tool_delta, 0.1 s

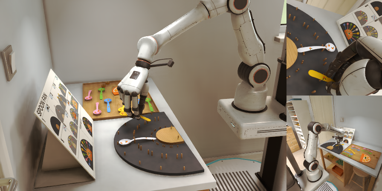R -36 553 1102, -1 100 2, -53 1 -85, 7, tips 21 52 176, 34 80 178, 9 81 178, -15 61 80, -31 59 73. Base. Camera 627, -1 39 92, 100 2 0

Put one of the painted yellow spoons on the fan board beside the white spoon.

R526529502498502481493t500508498i499495498m500497499r500501500l501500500 B500500500
